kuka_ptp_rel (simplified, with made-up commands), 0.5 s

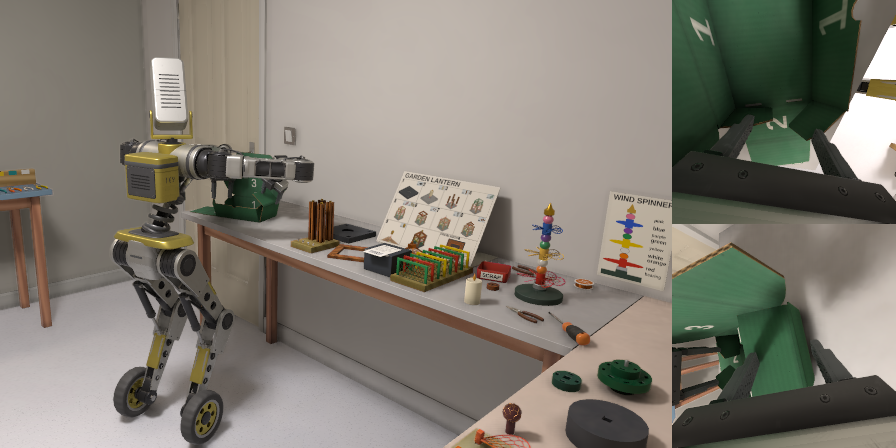R joints 84 57 -88 110 -94 52 -125, 488 -144 110, 35 47 -81, 6 -87 -49, 72. L joints 85 28 -86 88 89 -96 -44, 464 110 85, -9 3 -100, -97 24 9, 81. Torso joints 353. Base. Camera -1573 -1527 620, 86 44 -25, 46 -89 4

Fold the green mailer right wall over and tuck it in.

R: PTP_REL {A1 0.01, A2 0.02, A3 0.00, A4 0.08, A5 -0.05, A6 0.00, A7 0.08}
L: PTP_REL {A1 -0.75, A2 2.64, A3 -0.01, A4 4.45, A5 -5.23, A6 5.35, A7 -4.87}
L: GRIP(61.2)
